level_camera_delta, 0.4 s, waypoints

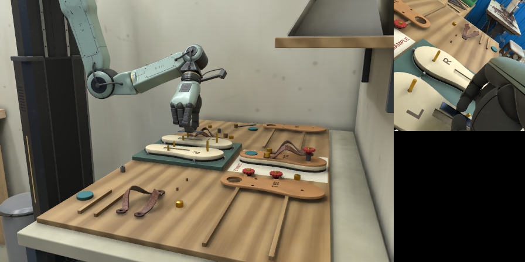R -19 278 1066, 5 100 -3, -36 -1 -93, 0, tips 22 42 129, 25 68 131, 8 54 75, -13 52 67. Base. Camera 343, 0 25 97, 100 0 0

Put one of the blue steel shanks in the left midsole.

R500502501501500500500t501507497i501494497m500499501r500500500 B500500500
